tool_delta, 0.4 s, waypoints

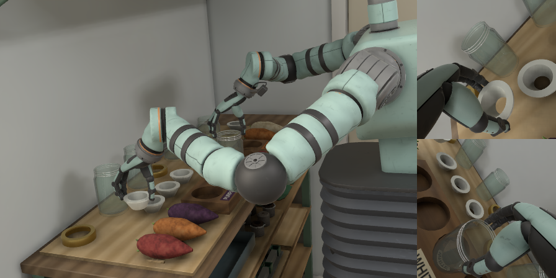R 21 402 1328, 1 100 -1, -100 1 2, 66, tips 12 1 104, 18 80 105, 3 79 105. L -207 456 1069, 0 100 0, 93 0 -36, 60, tips 13 -4 104, 18 -77 106, 3 -76 105. Base. Camera 539, -3 30 95, 100 9 0

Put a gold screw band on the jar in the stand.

R469507470500501497514t500488499i500508499m500511500 L585531460500500500485t500484499i500510500m500506500 B500500500
